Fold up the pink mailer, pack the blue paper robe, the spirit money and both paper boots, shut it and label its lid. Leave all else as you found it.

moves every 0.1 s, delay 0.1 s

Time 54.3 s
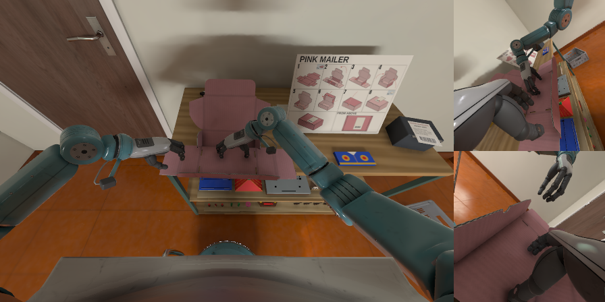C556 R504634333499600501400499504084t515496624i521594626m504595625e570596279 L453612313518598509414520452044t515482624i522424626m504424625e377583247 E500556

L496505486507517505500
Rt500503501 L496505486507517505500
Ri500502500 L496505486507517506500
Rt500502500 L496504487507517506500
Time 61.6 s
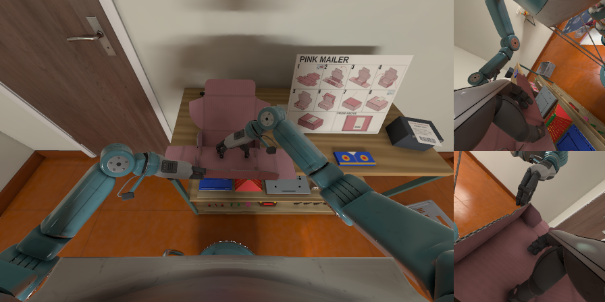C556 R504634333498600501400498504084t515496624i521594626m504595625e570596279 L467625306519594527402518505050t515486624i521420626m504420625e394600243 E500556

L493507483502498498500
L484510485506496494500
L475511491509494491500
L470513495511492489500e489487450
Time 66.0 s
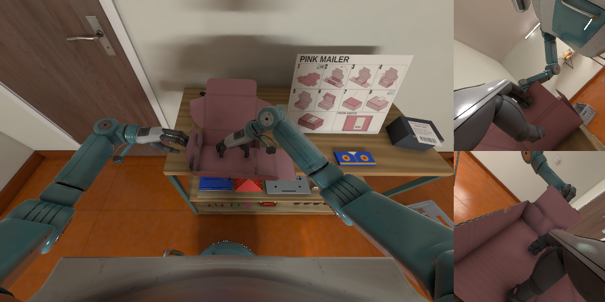C556 R504634333499600501400499504084t515496624i521595626m503596625e570596278 L456614328572569500431572505050t515486624i521421626m504420625e397594264 E500556

R503510497 L462519504497500503500
R504504497 L467522503498500503500
R504498498 L472524502499500504500
R503492498 L475524501500500504500
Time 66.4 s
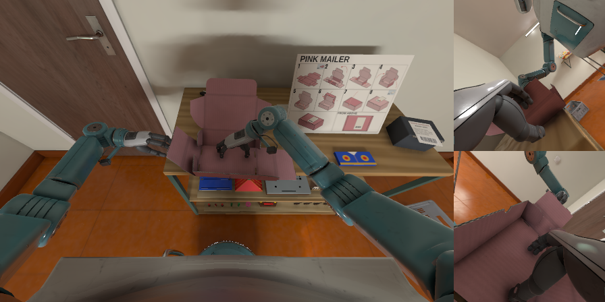C556 R505633332500600500400500504084t515497624i521595626m503597625e570596278 L440623329569572498428569502050t515486624i521421626m504421625e395591267 E500556

R501490499i500501499m501499500 L481519500500500503500
R501494500 L491510500500500502500
hold
hold
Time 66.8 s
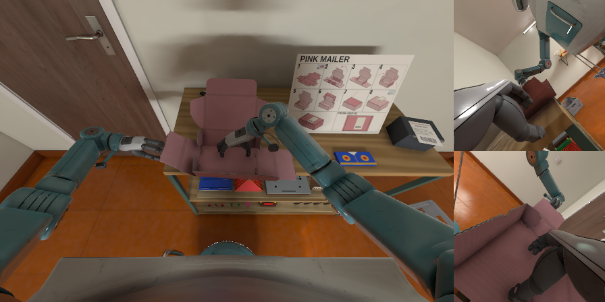C556 R505631332500600500400500504083t515498624i521596625m504596625e571596279 L435628329567574498426567502050t515486624i521421626m504421625e396590269 E500556

hold
hold
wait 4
R502480501t500507500i500492500m500494500 L501500499
R506460501t500512500i500487500m500489500
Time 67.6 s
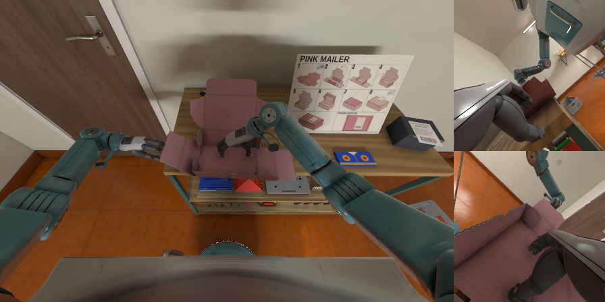C556 R505630332500600500400500504083t515498624i521596625m504596625e571595279 L435628329567574498426567503050t515486624i521421626m504421625e396590269 E500556

R514453501t500513500i500486500m500488500 L500500500
R521457502500499500500t500512500i500487500m500488500 Lm500499500
R528465505500498500500t500511500i500487500m500488500
R533475509499496500500t500510500i500489500m500488500
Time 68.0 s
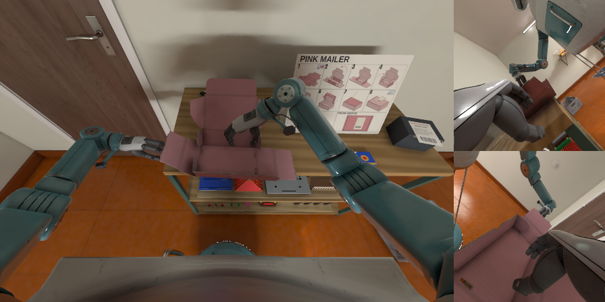C556 R512611333500600501400500503052t515513624i521578625m504581625e575590283 L435628329567574498426567503050t515486624i521421626m504421625e396590269 E500556

R539487514499493500500t500509500i500496500m500495500
R541495516499492500500t500502500i500497500m500495500
R527499510500495500500t500503500m500496500
R509500504500498500500i500499500m500499500
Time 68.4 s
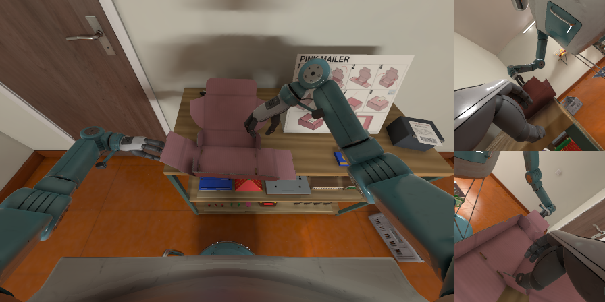C556 R529606339500600500400500493034t515521624i521570625m504571625e583583286 L435628329567574498426567503050t515486624i521421626m504420625e396590269 E500556

Rt501513497i500492498m500496498
Rt500502500i500499500m500499500
R500500500t500509498i500495499m500496499
Rt499495501i500504501m500501501
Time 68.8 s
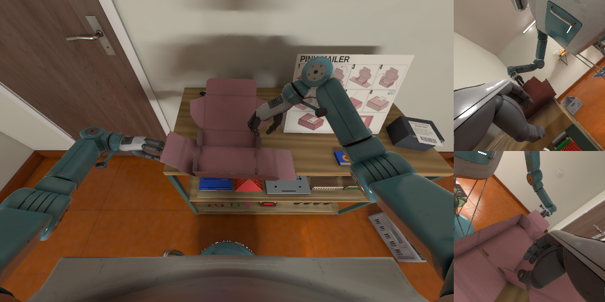C556 R529606339500600500400500493024t516528623i521566624m504569625e583583286 L435628329567574498426567503050t515486624i521421626m504420625e396590269 E500556

hold
R500499500
hold
hold
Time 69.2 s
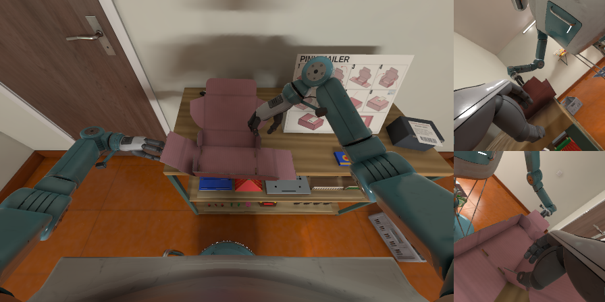C556 R529606339500600500400500493029t515525624i521569625m504569625e583583286 L435628329567574498426567503050t515486624i521421626m504420625e396590269 E500556

hold
R499515499500503500500
R499530497500505500500
R499533497
R500527499
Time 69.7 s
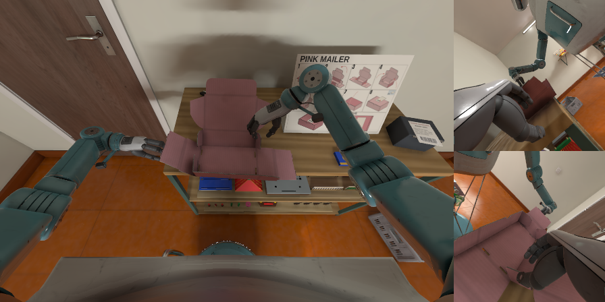C556 R528613338500600500400500497030t515524624i521569625m504569625e583587283 L435628329567574498426567503050t515486624i521421626m504420625e396590269 E500556

R500525499
R500523499
R500514500
R500505500
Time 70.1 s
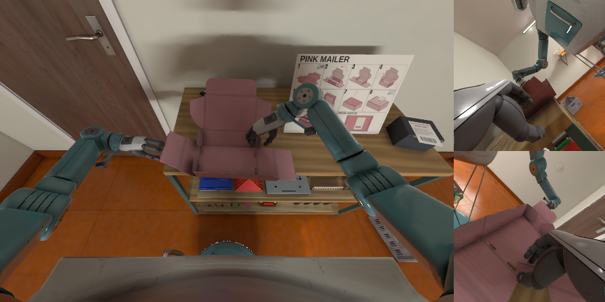C556 R528623338500600500400500497030t515524624i521569625m504569625e583590280 L435628329567574498426567503050t515486624i521421626m504420625e396590269 E500556

hold
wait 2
Rt500505500i500496500m500495500
hold
Ri500496500m500495500
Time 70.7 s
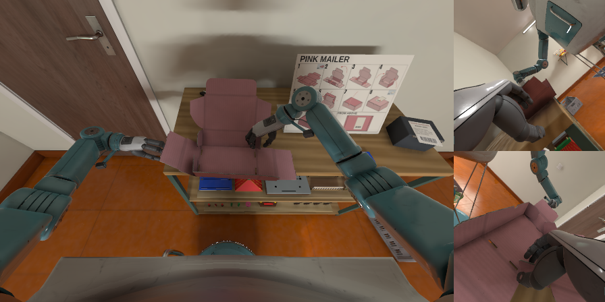C556 R528624338500600500400500497026t515526624i521567625m504567625e582590280 L435628329567574498426567503050t515486624i521421626m504420625e396590269 E500556

Rt500504500i500496500m500495500
Ri500496500m500495500
Rt500503500i500496500m500495500
Rt500503500i500496500m500495500
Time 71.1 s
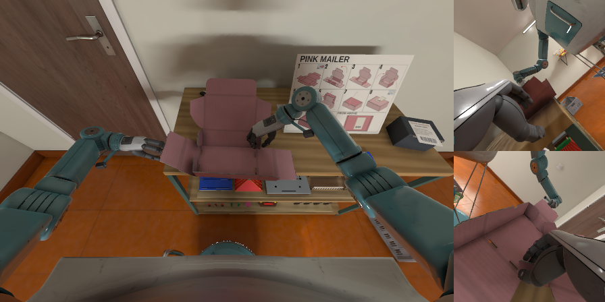C556 R528624338500600500400500497016t515531624i521563625m504561625e582590280 L435628329567574498426567503050t515486624i521421626m504420625e396590269 E500556

Rt500504500i500496500m500495500
Rt500504500i500496500m500494500
Rt500504500i500495500m500494500
Rt500504500i500495500
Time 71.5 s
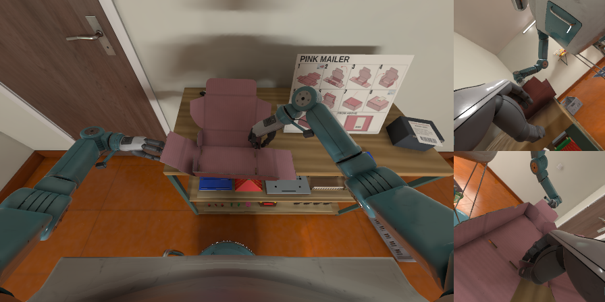C556 R528624338500600500400500497007t515535624i521558625m504555626e582590280 L435628329567574498426567503050t515486624i521421626m504420625e396590269 E500556

Rt500502500i500495500m500499499
Rt500501500i500497500m500498499
Rt501512496i499493497m500494497
Rt503524490i499487493m501490495
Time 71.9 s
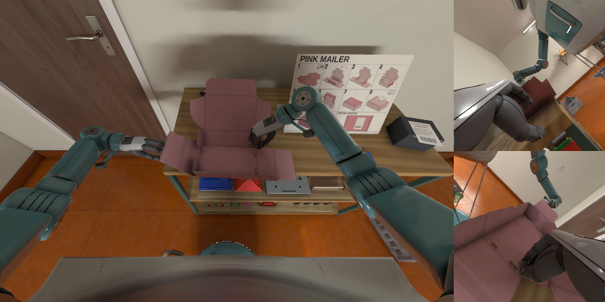C556 R528624338500600500400500497002t515536625i521553626m504553626e582590280 L435628329567574498426567503050t515486624i521421626m504420625e396590269 E500556

Rt504532484i498482490m501487493
Rt504530485
hold
Rt504530485
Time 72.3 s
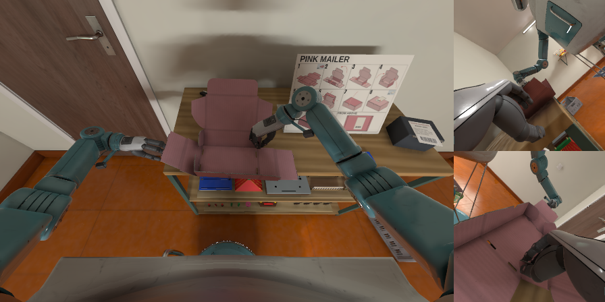C556 R528624338500600500400500497000t515539624i522551624m502550625e582590280 L435628329567574498426567503050t515486624i521421626m504420625e396590269 E500556

hold
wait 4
R498502497500505500500
R494507492500513500500
R491512488500518500500e501518478
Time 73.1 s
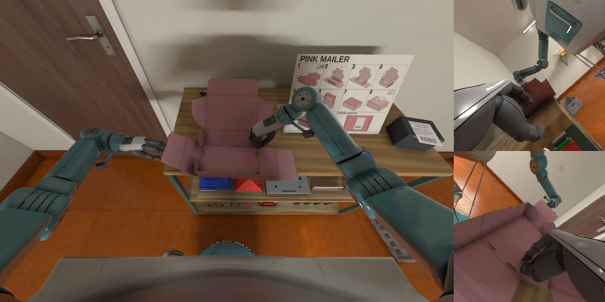C556 R528624338500600500400500500000t516539624i522551624m502550625e583591279 L435628329567574498426567503050t515486624i521421626m504420625e396590269 E500556

R491516488500520500500
R492519490499519500500
R494519493499515500500
R496519496499512500500t503530485i497481490m503488494
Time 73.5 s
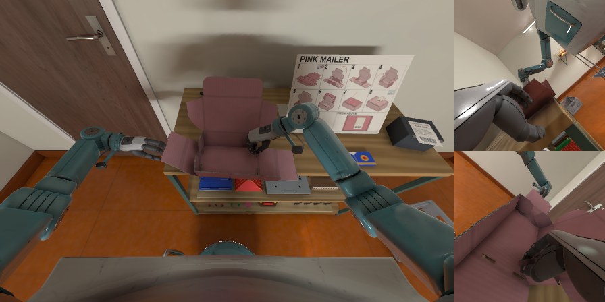C556 R524629334500600501404500526000t515539623i522551624m502550625e583598271 L435629329567574498426567503050t515486624i521421626m504420625e396590269 E500556

R497518499499509500500
R499515500499506500500
Rm497490495
hold
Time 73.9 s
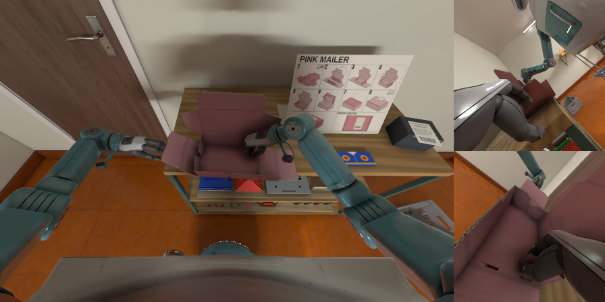C556 R523633333500600502408499539000t516539623i521551624m508550625e582601267 L435628329567574498426567503050t515486624i521421626m504420625e396590269 E500556

Rt503530485i499482490m497489494
R502510500
hold
hold
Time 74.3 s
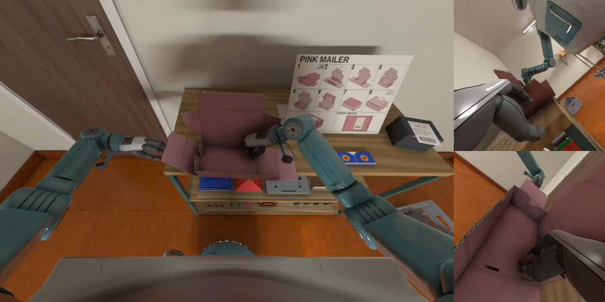C556 R522634333500600501408499539000t515540623i520552624m502550625e582601267 L436629329567574498426567503050t515486624i521421626m504420625e396590269 E500556

Le506505500
Le510508500
hold
hold
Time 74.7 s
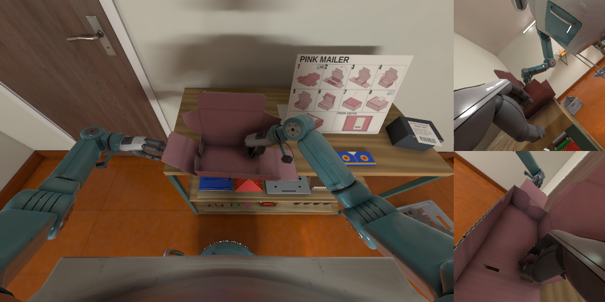C556 R522634333499600501408499539000t515540623i520552624m502550625e582601267 L435628329567574498426567503050t515486624i521421626m504420625e399592269 E500556

hold
L509492501498499497500t500503500i500497500m500497500
L518484501496497495500t500505500i500496500m500496500
L521483499494494494500t500504500i500496500
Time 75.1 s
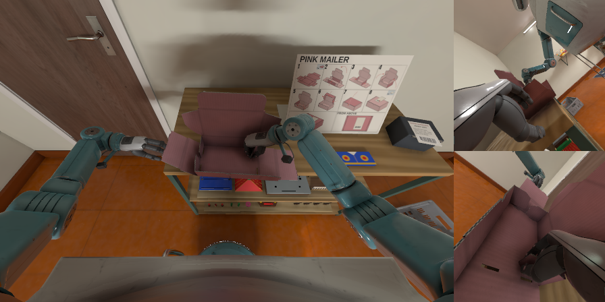C556 R522633333499600501408499539000t515540623i520552624m502550625e582601267 L437627329568573498427568502051t515486624i521420626m504420625e399593269 E500556

L518487496493491493500m500497500e503516477
L515492493492488492500
L513495491491486493500
L512496490490486493500
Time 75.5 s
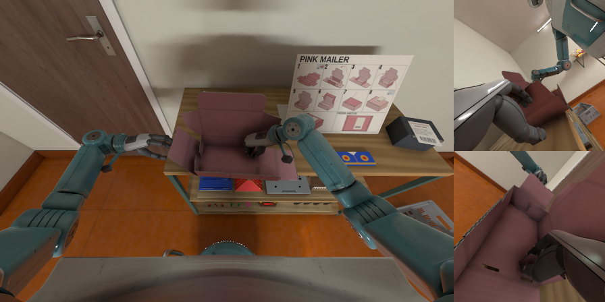C556 R522633333499600501408499539000t515540623i520552624m502550625e582601267 L445621327576565501436575483059t515490624i521416626m504416625e400600255 E500556

L512496489490486493500
L512497489490485493500
L513497490490485493500
L513497490491486493500m500501500
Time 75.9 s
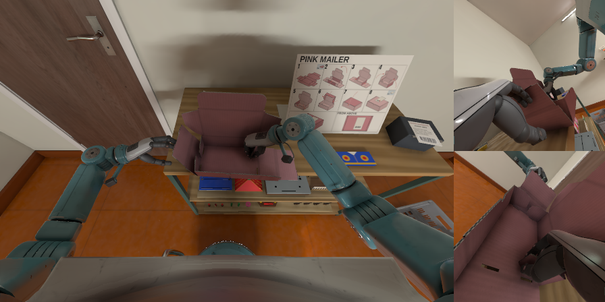C556 R522633333499600501408499539000t515540623i520552624m502550625e582601267 L451619322581558508449576459059t515490624i521417626m504415625e401605240 E500556

L513497490491486493500
L514498490490486493500
L515498491490486493500i501497500
L515498491491486493500i501496500
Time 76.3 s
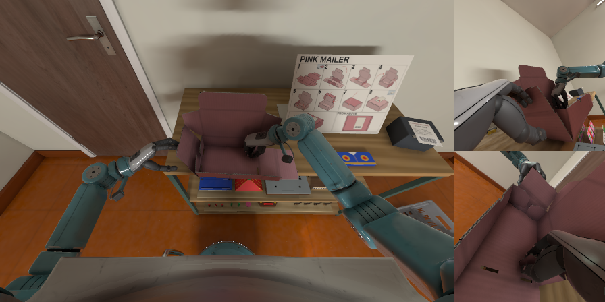C556 R522633333500600501408499540000t515540623i520552624m502550625e582601267 L455617319583553517466573441057t515490624i520419625m504416625e404607229 E500556

L516499492491486493500i501495500
L516499492490486493500i501494500
L517499493490486493500i502493500
L517499493491487494500i502492500
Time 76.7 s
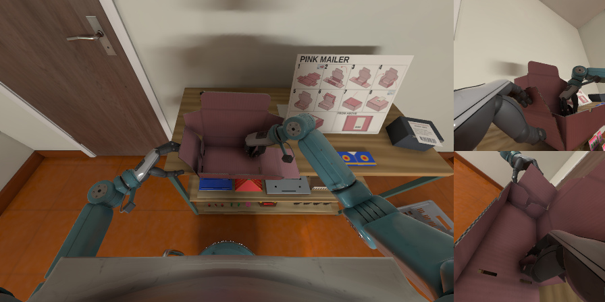C556 R523633334500600502408499540000t515539623i520552624m502550624e582601267 L460616315584547528488566426057t515490624i520420625m504416625e409608215 E500556

L518499493493488494500i503491500
L518500495498491493500i503490501
L519503496504496493500i503489501e533505490
L519506497510500495500e537508498
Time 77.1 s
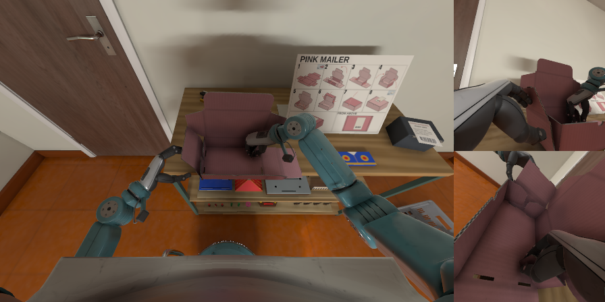C556 R523633334500600502408499540000t515539623i520552624m502549624e583601267 L465615313582541540509559420057t515490624i520419625m504416625e417607205 E500556

L518507498514503496500i504491500e534508505
L515504500511504497500e520506508
Li505495500e506503507
Li505497500
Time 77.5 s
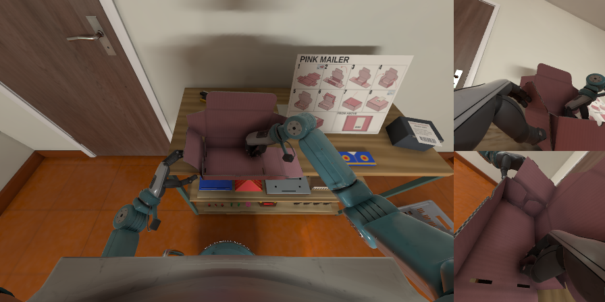C556 R523633334500600502408499540000t516538624i520551624m502547624e583600267 L468617311584528546516569430061t515490624i520412625m504416625e431610204 E500556

Li505498501
Li504499501
L504499502i504499501e492501504
L498499502i504499500e486500504
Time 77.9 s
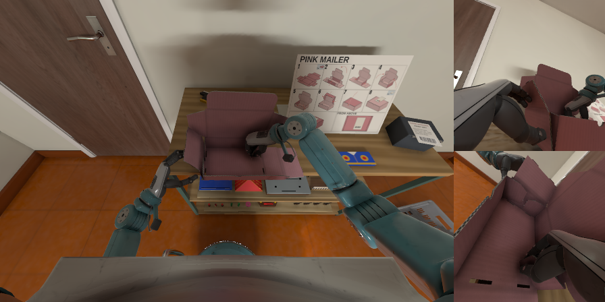C556 R523633334500600502408499540000t516538624i520551623m502547624e583600267 L468617311584528546516569429060t515490624i521415626m504416625e430610204 E500556

L492499501i504498500e485499503
L486498501i504497500e487499502
L482497500e487499502
L479497500e486498502
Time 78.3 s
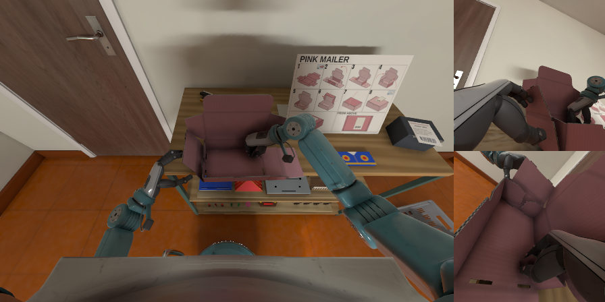C556 R523633334500600502408499540000t516538624i520551624m502547624e582601267 L463617311585529545514569429059t515490624i523416626m504416625e426609205 E500556

L476497500e485497501
L472497501e485497501
L477497501i498500499e489497501
L489499501i497502499e494499500
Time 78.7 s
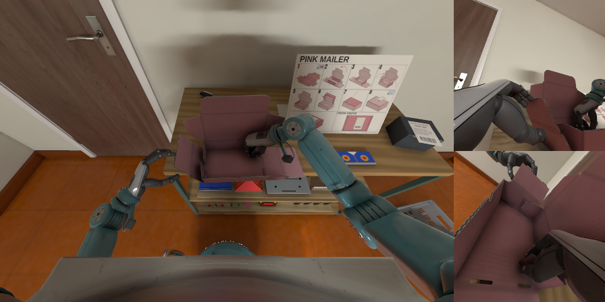C556 R523634334500600501408500540000t516538624i520551624m502548624e582601267 L451615311585529544513570430060t515490624i524414626m504416625e418608205 E500556

Li497502500e499500500
Li498502500
hold
L500499499
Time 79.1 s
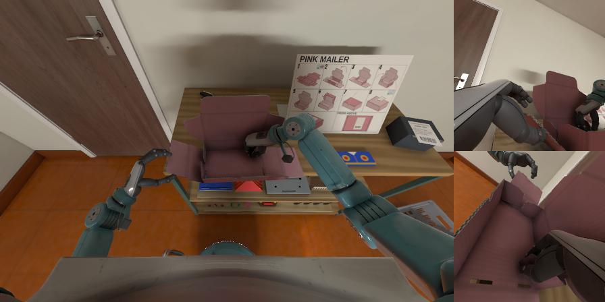C556 R523634334500600501408500540000t516538624i520551624m502548624e582601267 L451615311585529544513570430059t515490624i521416625m504416625e418608205 E500556

L500495490502501504500
L501490482503502508500
L501485487505503512500
L502483497506505516500
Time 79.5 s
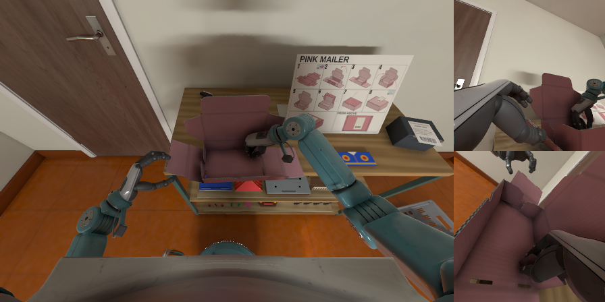C556 R523634334500600501408500540000t516538624i520551624m502548624e582601267 L451612306583534544506573432059t515490624i521416625m504416625e417606201 E500556

L503482502507506517500e470491506
L504483504507505517500
L504486506507505517500
L504488509507505518500
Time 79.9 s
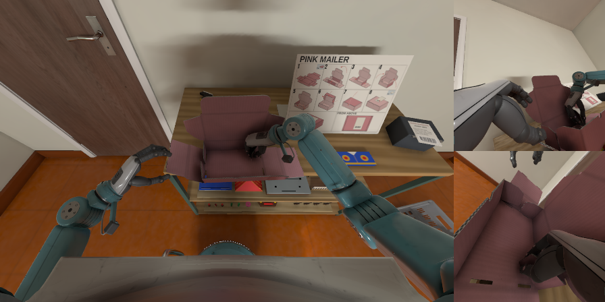C556 R523634334500600501408500540000t516538624i520551624m502548624e582601267 L452605307576550542482578440059t515490624i521416625m504416625e406602203 E500556

L505491512507505518500
L506494514507505517500
L506497516507505517500
L506498517507506517500
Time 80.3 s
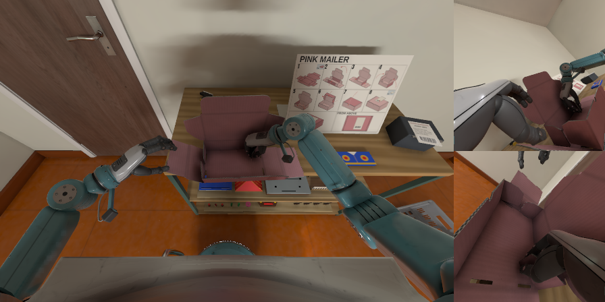C556 R523634334500600501408500540000t516538624i520551624m502548624e582601267 L454602312564564543458576450059t515490624i521416625m504416625e394599212 E500556

L506498517507506518500
L506498517507505518500
L506498517507505517500
L506498517507505517500
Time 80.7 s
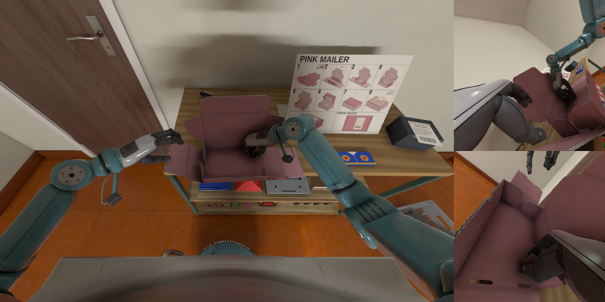C556 R523634334500600501408500540000t516538624i520551624m502548624e582601267 L456602320548575546433565464059t515490624i521416625m504416625e385594229 E500556

L506498516507505517500
L506498517506505517500
L505497523504503512500
L504496529502502506500
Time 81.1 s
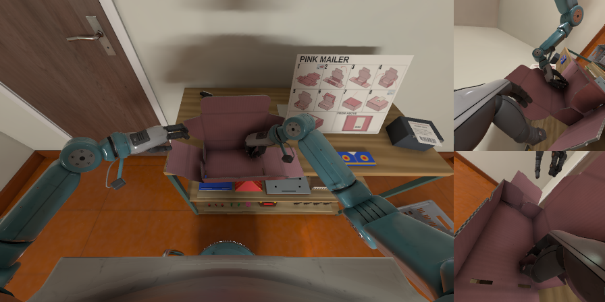C556 R523634334500600501408500540000t516538624i520551624m502548624e582601267 L458601328533580550418550474059t515490624i521416625m504416625e384593242 E500556

L503498528501501502500
L501500524
L500500517
L500500511m500499500
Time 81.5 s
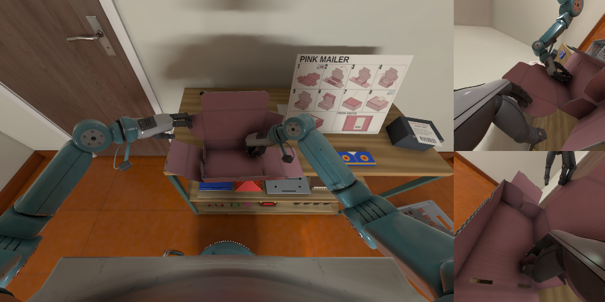C556 R523634334500600501408500540000t516538624i520551624m502548624e582601267 L459600337532580550416549475058t515490624i521416625m505417625e387593250 E500556

L500500506
L499501500m499498501
L491501484498503500500
L481502469495506499500
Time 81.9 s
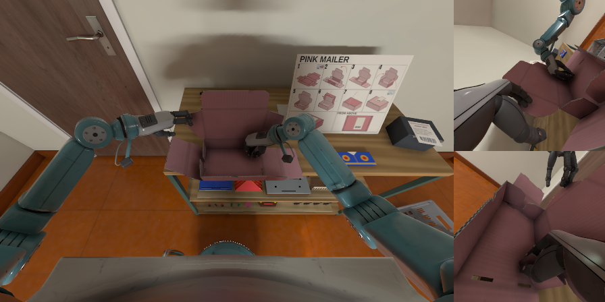C556 R523634334500600501408499540000t516538624i520551624m502548624e582601267 L459600338533580550416549476059t515490624i521416625m504416625e388593252 E500556

L474505468493509498500
L471509475492511497500m500501499
L469511485491513496500
L467514492491514495500
